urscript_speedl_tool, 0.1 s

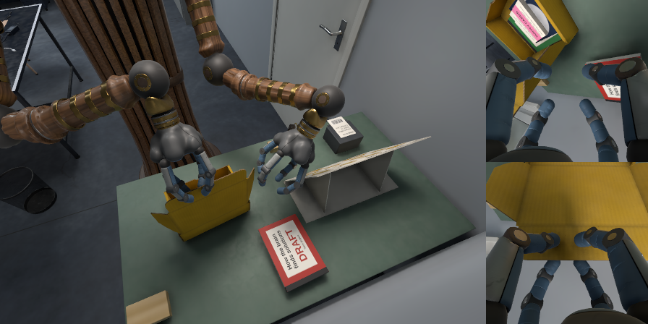R -138 544 304, 24 84 -48, 90 -38 -21, 38, tips 0 -29 179, 29 0 179, 0 29 179, -29 0 179. L 77 641 393, -48 81 -34, 63 59 51, 69, tips 0 44 179, 45 0 179, 0 -44 178, -45 0 179. Base. Camera 849, -2 81 58, 100 2 0

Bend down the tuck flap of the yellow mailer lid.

speedl(in_tool([0.006, -0.003, -0.010, -0.14, -0.13, 0.00]), a=5) # right
rq_move(217) # right
set_thumb([0.000, 0.000, 0.000]) # right
set_index([0.000, 0.000, 0.000]) # right
set_middle([0.000, 0.000, 0.000]) # right
set_ring([0.000, 0.000, 0.000]) # right
speedl(in_tool([0.000, 0.000, 0.000, 0.00, 0.00, 0.00]), a=5) # left
rq_move(164) # left
set_thumb([0.000, 0.000, 0.000]) # left
set_index([0.000, 0.000, 0.000]) # left
set_middle([0.000, 0.000, 0.000]) # left
set_ring([0.000, 0.000, 0.000]) # left
set_base([0.000, 0.000, 0.00])
